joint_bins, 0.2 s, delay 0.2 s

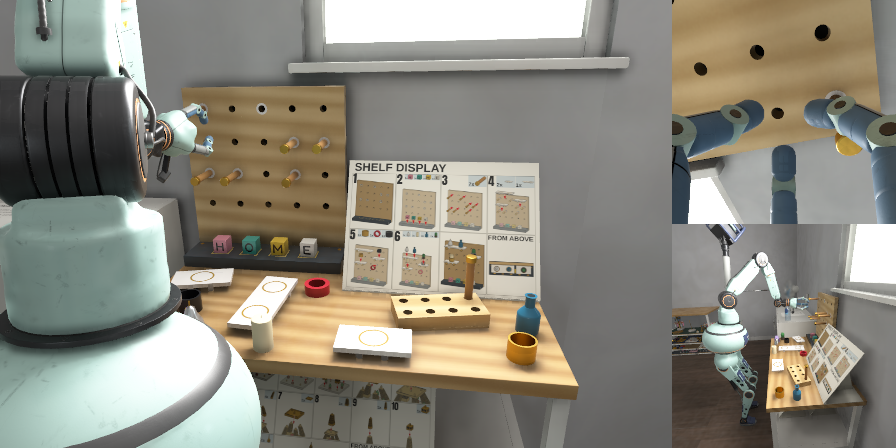R joints -26 35 123 33 -71 -55, 600 155 343, 99 -9 -10, 14 68 72, 32, tips 0 -24 146, 21 12 147, -21 12 147. Torso joints 301. Base. Camera -424 -311 502, 93 15 -33, 15 -99 -2

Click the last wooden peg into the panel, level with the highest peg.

141 131 127 138 153 106 58 128 128 128 128 128 128 128 128 128 128 128 128 128
